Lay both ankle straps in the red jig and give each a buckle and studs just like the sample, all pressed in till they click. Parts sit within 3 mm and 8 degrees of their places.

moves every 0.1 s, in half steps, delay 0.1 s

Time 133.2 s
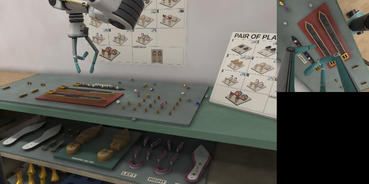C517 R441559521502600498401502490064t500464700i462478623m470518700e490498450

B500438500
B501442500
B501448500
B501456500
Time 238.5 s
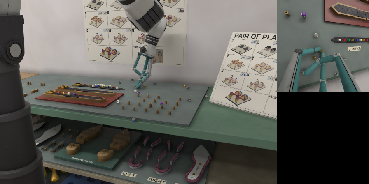C517 R494583545464593493439482577034t500485701i462478623m490506700e503500460

Rt500504499m502498499
Rt500506498m501497499
Rt500506498m500496499
Rt500506498m500495500
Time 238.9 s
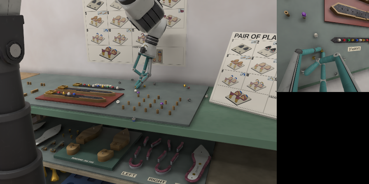C517 R494583545464593493439482577032t500487700i462478623m491507699e503500460

hold
hold
hold
Rt500503499m503495498
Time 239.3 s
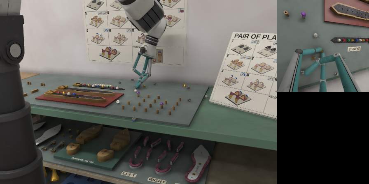C517 R494583545464593493439482577032t500489699i462478623m489507700e503500459

hold
Rt500503500
hold
hold
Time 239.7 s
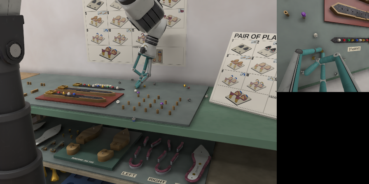C517 R494583545464593493439482577032t500489700i462478623m490507700e503500459

hold
R497488496494506484500
R497478492487512463500
R498474486480524432500
